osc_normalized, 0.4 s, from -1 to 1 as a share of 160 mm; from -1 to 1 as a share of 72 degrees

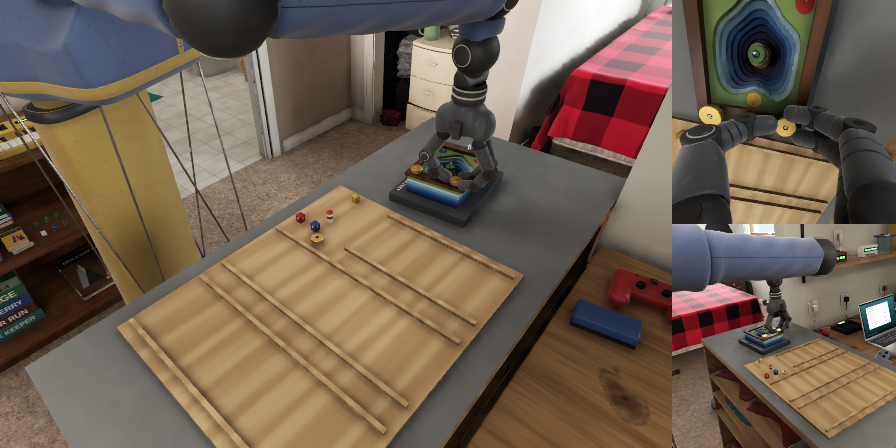R 845 41 938, 1 1 -100, 99 -11 0, 11, tips 0 -19 159, 15 9 160, -15 20 160. Camera 953 -728 1438, -35 69 -63, 91 42 -4

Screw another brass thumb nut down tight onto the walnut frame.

[0.000, -0.001, 0.000, 0.000, 0.000, 0.000, 0.67, 0.000, -0.047, 0.003, 0.000, 0.077, -0.002, 0.000, 0.035, 0.002]
